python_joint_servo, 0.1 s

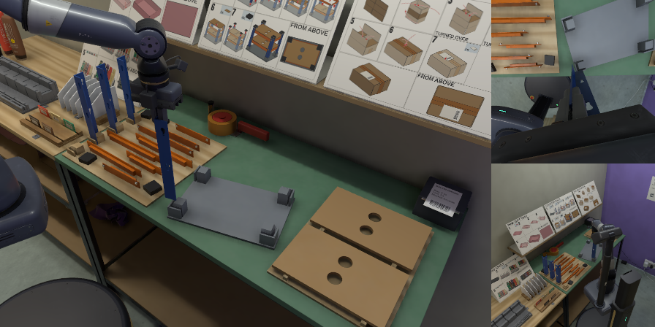R joints 20 26 81 0 74 -57, 477 -151 287, 0 1 -100, 60 -80 -1, 3. Torso joints 541. Base. Camera 207 -949 817, 43 66 -62, 84 -54 2
arm.servo_j([0.352, 0.449, 1.415, 0.007, 1.283, -0.996])
arm.gripper.move(0.003)
torso.move(0.541)
base.move(0.000, 0.000, 0.000)

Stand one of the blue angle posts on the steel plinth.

arm.servo_j([0.374, 0.475, 1.384, 0.003, 1.286, -1.017])
arm.gripper.move(0.000)
